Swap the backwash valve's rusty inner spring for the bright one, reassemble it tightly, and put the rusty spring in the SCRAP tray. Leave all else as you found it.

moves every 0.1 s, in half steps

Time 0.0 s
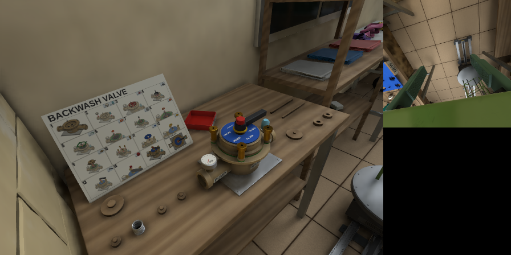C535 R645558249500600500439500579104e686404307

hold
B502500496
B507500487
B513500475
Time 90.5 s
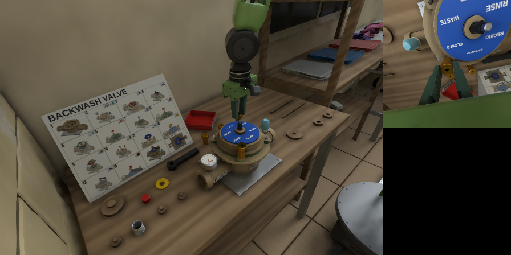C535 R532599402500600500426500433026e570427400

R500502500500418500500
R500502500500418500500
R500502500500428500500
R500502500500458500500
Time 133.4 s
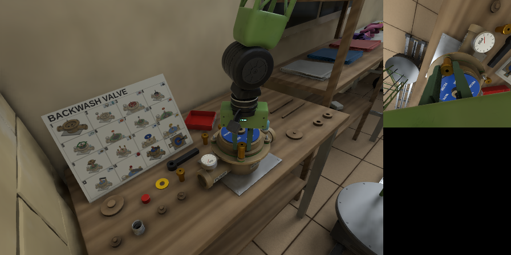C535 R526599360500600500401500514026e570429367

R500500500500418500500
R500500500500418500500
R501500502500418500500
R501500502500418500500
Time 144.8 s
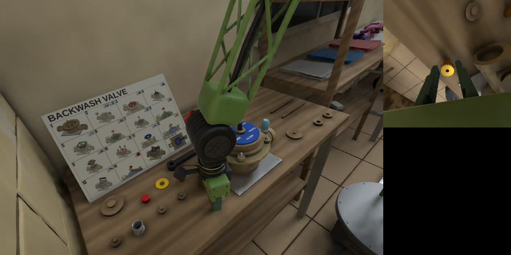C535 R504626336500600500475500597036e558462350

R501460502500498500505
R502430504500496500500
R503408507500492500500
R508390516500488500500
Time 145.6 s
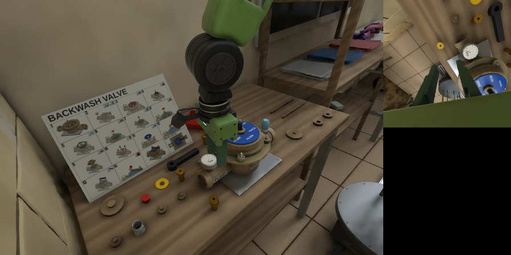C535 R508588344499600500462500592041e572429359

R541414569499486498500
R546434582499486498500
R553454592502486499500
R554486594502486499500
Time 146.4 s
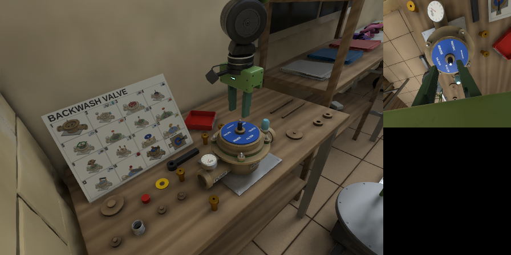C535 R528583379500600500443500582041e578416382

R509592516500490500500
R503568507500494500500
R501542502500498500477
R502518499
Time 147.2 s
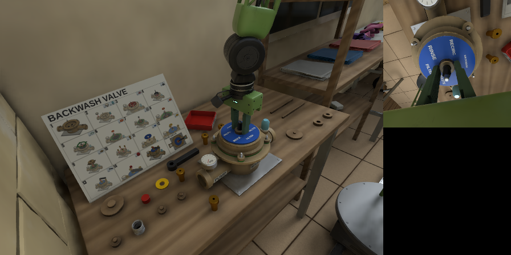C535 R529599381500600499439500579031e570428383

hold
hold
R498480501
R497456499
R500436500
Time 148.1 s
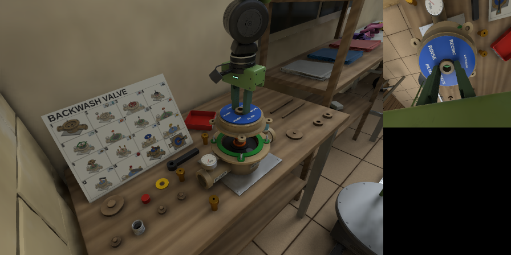C535 R529579381500600500439500579031e581412384

R507450534
R515472566
R520494592
R522516606
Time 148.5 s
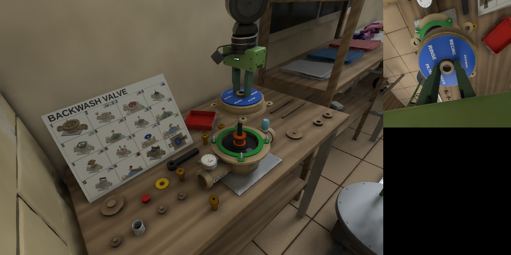C535 R532573394500600499439500579031e585407394

R525532607
R523546604
R522554600
R522562596
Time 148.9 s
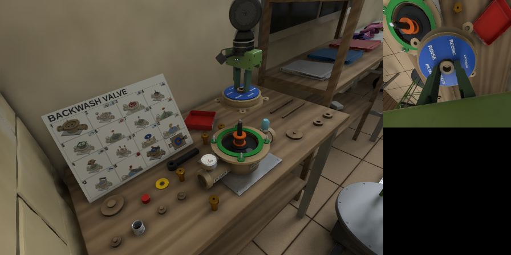C535 R537582417500600499439501579031e582413411

R522566591
R519574586
R516582578
R516590568
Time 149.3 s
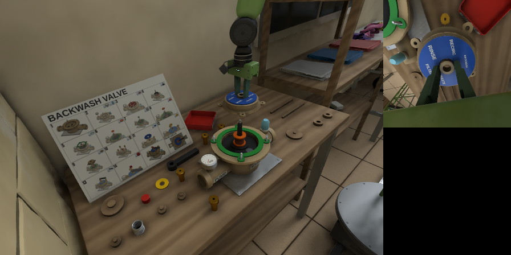C535 R541599436500600499439501579031e575426428

R512596556
R508592536
R505580520
R503554507
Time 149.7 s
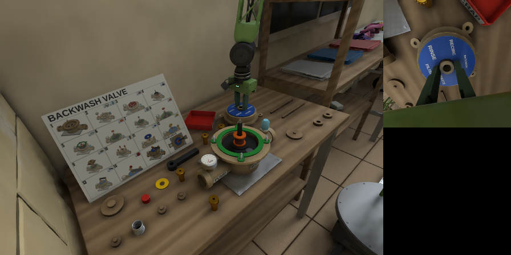C535 R543619445500600499439501579031e568443437

R501532502
R500512500
R499504498500500500510
R500500500500500500509
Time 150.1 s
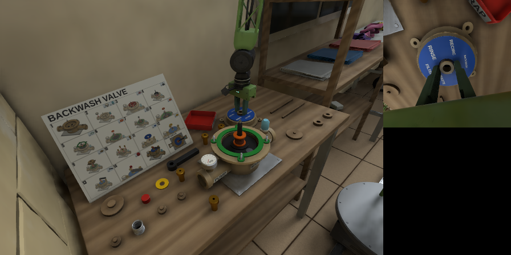C535 R543623445500600500439500579033e566447438

hold
hold
hold
hold
R500490500
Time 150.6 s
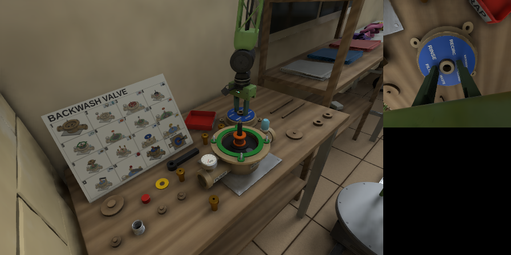C535 R543623445500600500439500579040e566447438

R499476498500500500513
R496454486
R495434474
R492414458
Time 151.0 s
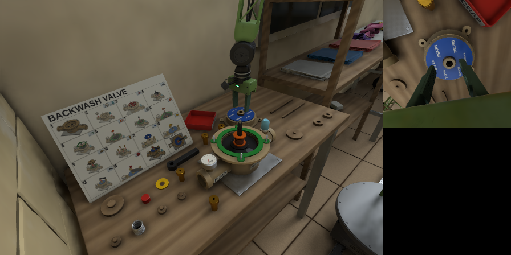C535 R542614442500600500439500579053e569438435

R489404448
R487402442
R487402438
R486404436
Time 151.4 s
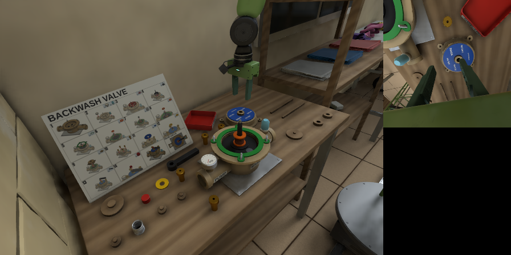C535 R540593430500600500439500579053e578420422

R485406434
R484410431
R484414426
R481420421
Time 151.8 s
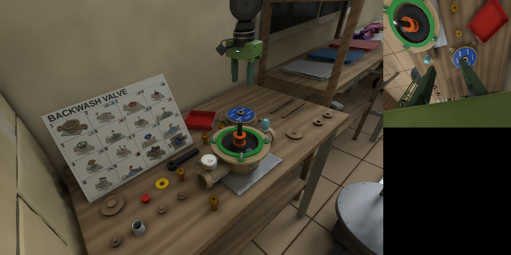C535 R536573415500600500439500579053e587406408

R479426415
R478446409
R480470408500500500500
R482508418
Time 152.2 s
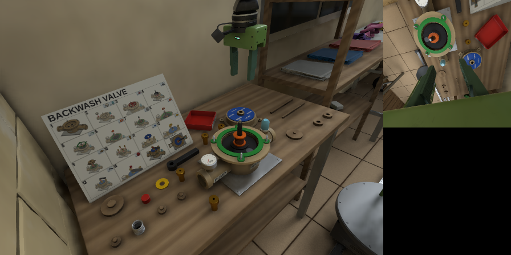C535 R532561395500600500439500579053e593399394

R484542431
R487578447
R491602460
R493614475
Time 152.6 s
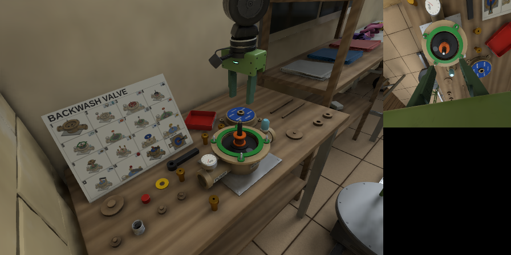C535 R529575383500600500439500579053e583410385

R495614485
R498606492
R500592496
R500564500
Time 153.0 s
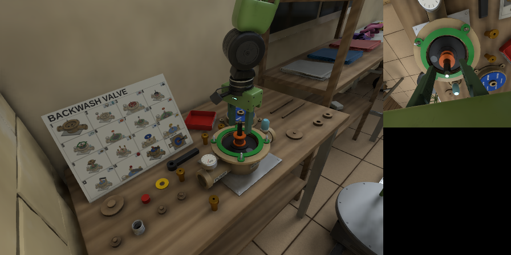C535 R529599381500600500439500579053e570427383

R500536500
R500514500
R500504500500500500481
R500500500
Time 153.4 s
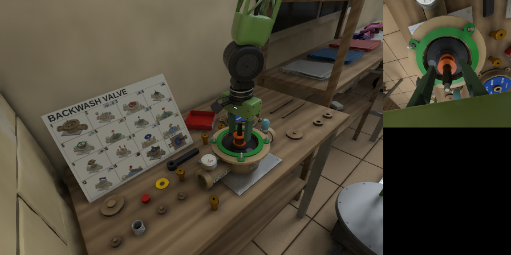C535 R529604381500600500439500579049e567431383

hold
hold
hold
R500500500500500500493
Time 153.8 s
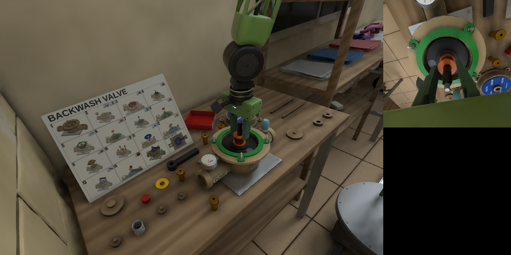C535 R529603381500600500439500579039e567431383

hold
R500500500500500500504
hold
hold
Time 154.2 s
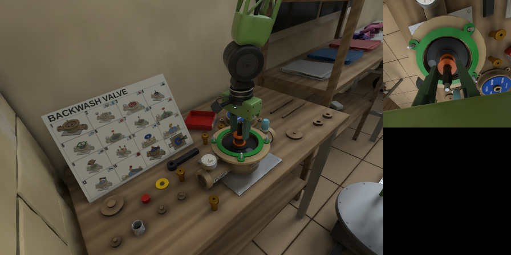C535 R529603381500600500439500579039e567431383

hold
hold
R500474500
R500444500
R503426501
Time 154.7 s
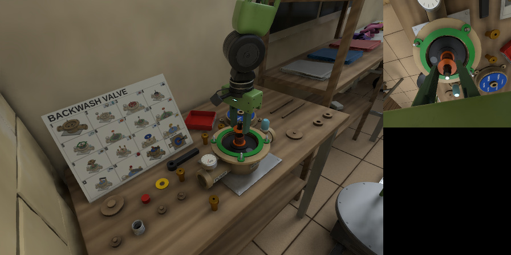C535 R529595381500600500439500579039e570426383

R497428497
R484452483
R468480464
R444510440
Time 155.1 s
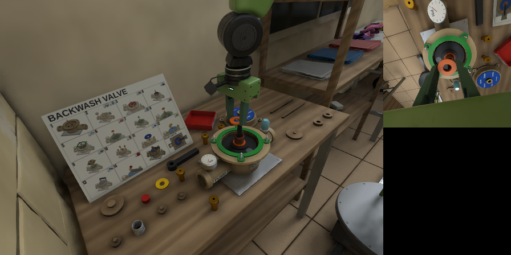C535 R524587375500600500439500579039e575420381

R429528422
R425542413
R423548414
R425556418
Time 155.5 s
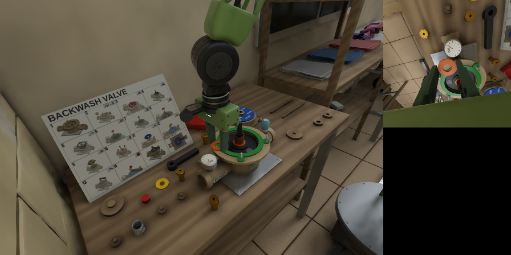C535 R507596357501600500439500579039e568433368

R427562417
R428568421
R433574425
R438584432
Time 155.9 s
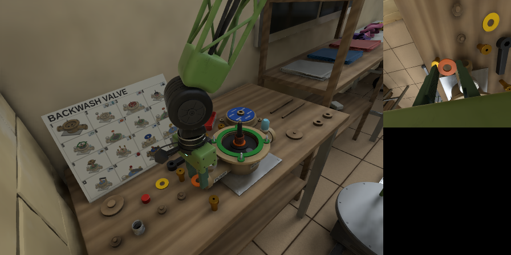C535 R492611340501600500439500579039e560453356

R446590439
R460592457
R475586474
R488562488
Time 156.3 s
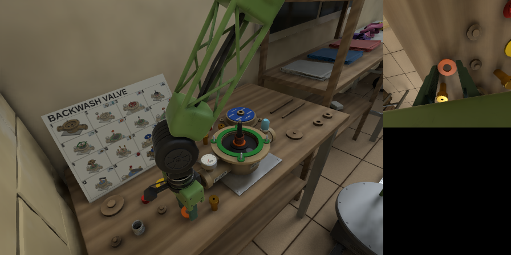C535 R485630331501600500439500579039e554474349

R497536497
R501514502
R501504502500500500510
R501500502500500500508
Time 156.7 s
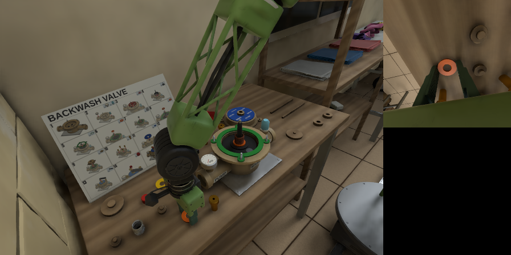C535 R485633331500600500439500579041e553478349

hold
hold
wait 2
R500492500
R500480500
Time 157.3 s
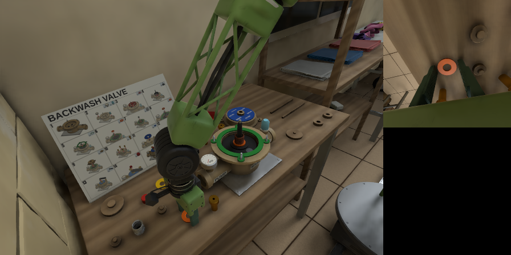C535 R485633331500600500439500579047e553478349

R504452505
R513426514
R528410533
R545410550
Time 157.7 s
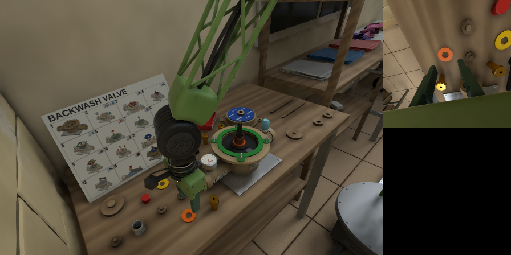C535 R488618335500600500439500579047e557464352

R559420566
R567434575
R572450581
R576462584
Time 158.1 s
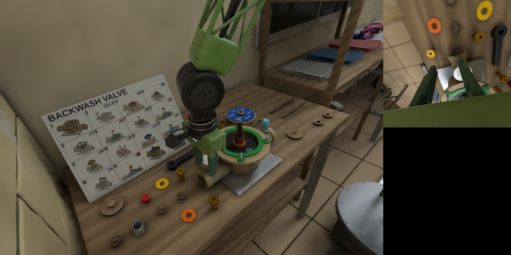C535 R502604351499600500439500579047e563443362

R579472587
R580480589
R580490589
R577500586
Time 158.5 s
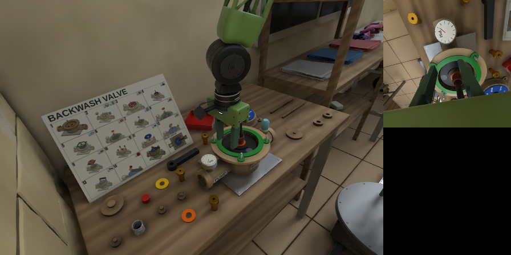C535 R519599370499600500439500579047e568431375

R561512567
R541524545
R519538522
R506544508502500499478
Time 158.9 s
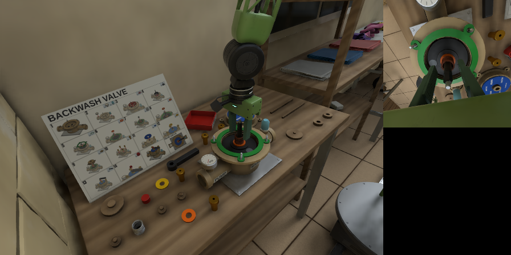C535 R529604380500600500439500579047e567431383

R500530500
R499508498500500500500
hold
hold
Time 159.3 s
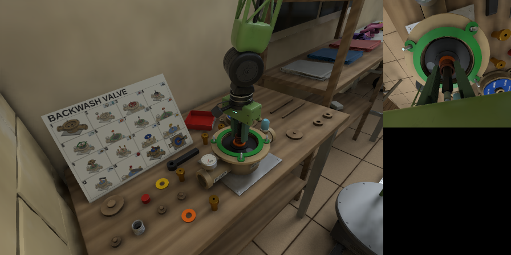C535 R529607381500600500439500579030e566434383

hold
R500500500500500500492
hold
hold
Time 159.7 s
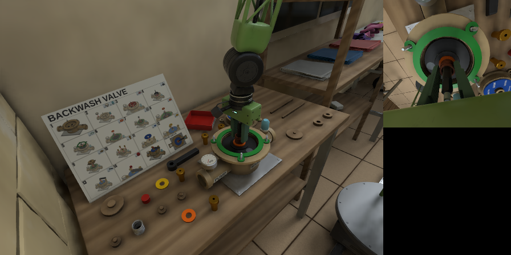C535 R529607381500600500439500579030e566434383

hold
hold
R500476500
R500450500
R500430500
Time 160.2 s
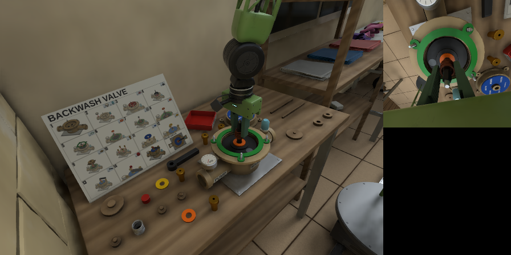C535 R529600381500600500439500579030e568430383

R500428500
R500426500
R499430503
R490454522
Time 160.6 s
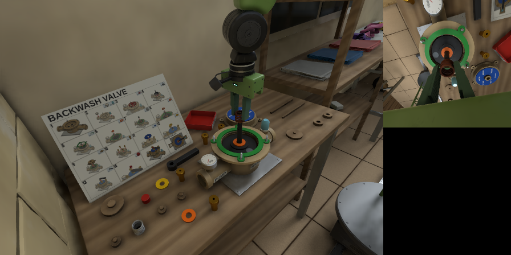C535 R528585381500600500439500579030e576418384

R479484545
R463512574
R451526595
R447536606
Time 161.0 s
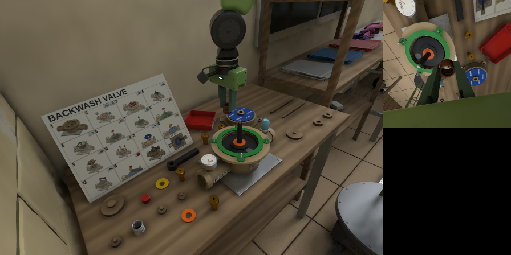C535 R520588398501600500439501579030e574421394

R448542607
R449546605
R449550605
R448552603
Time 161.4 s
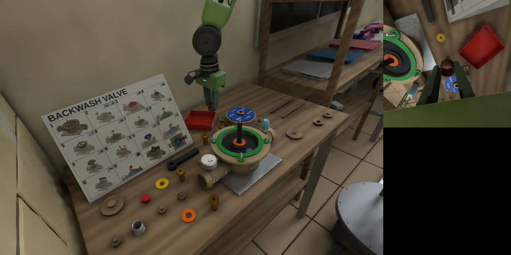C535 R508598422501600500439501579030e567433411

R450556602
R453560599
R457566592
R463568574
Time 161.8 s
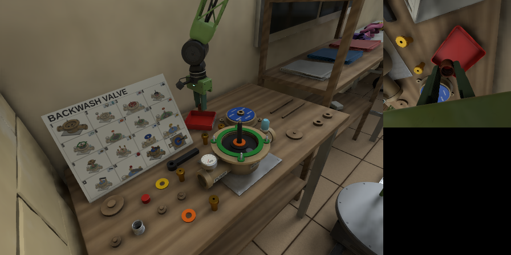C535 R498612442501600500439501579030e561450426

R473564552
R485542525
R494520507
R500506500
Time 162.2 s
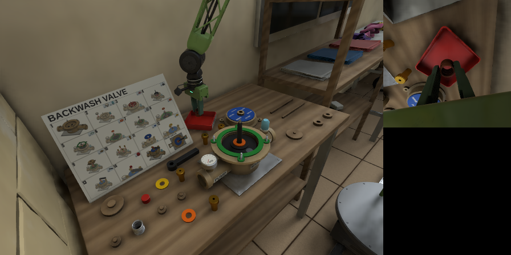C535 R496619447500600500439500579030e558460431

R502502499
hold
hold
R500526500
